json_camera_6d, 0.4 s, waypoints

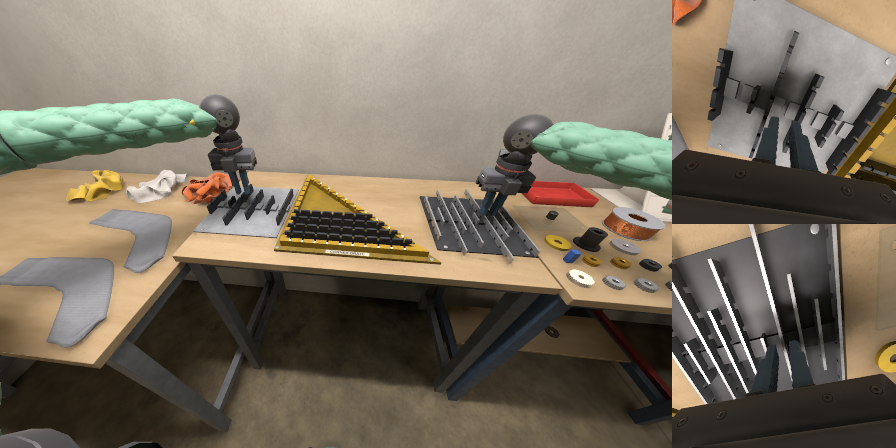R 435 -39 639, 1 78 63, 99 7 -9, 16. L -283 -104 679, 0 78 63, 100 -2 3, 15. Base. Head 6 39. Camera 414, 0 -78 -63
{"right": {"position": [0.435, -0.039, 0.639], "rotation": [0.113, -0.627, 0.771, 0.994, 0.065, -0.093], "gripper": 0.016}, "left": {"position": [-0.283, -0.104, 0.679], "rotation": [-0.038, -0.627, 0.778, 0.999, -0.024, 0.029], "gripper": 0.015}, "base": [0.000, 0.000, 0.000], "head": [0.108, 0.673]}

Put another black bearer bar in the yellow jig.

{"right": {"position": [0.435, -0.039, 0.639], "rotation": [0.113, -0.627, 0.771, 0.994, 0.066, -0.093], "gripper": 0.016}, "left": {"position": [-0.309, -0.097, 0.694], "rotation": [0.101, -0.627, 0.772, 0.995, 0.060, -0.081], "gripper": 0.015}, "base": [0.000, 0.000, 0.001], "head": [0.107, 0.673]}
